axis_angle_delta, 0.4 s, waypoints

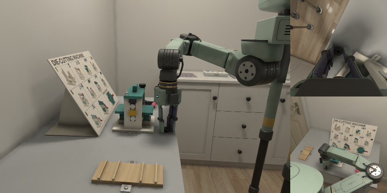R 529 116 802, -1 0 -100, 79 61 0, 26. Base. Camera 452 811 1118, 21 -94 -28, -97 -23 2

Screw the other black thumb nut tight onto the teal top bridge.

position: 0.6 0.3 7.6; rotation: 0.01 -0.01 1.00 26.1; gripper: 1.7
base: 0.0 0.0 0.0
